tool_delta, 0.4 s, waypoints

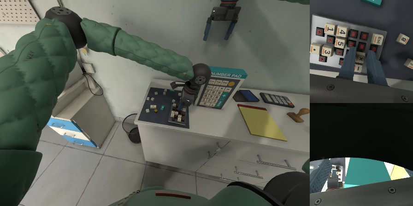R 326 140 637, 0 100 0, 99 0 11, 110. L 138 419 394, -21 98 5, 26 0 96, 20. Camera 465, 0 70 71, 100 0 0

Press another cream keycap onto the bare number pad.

R500500500500500500500 L502499492500500500487
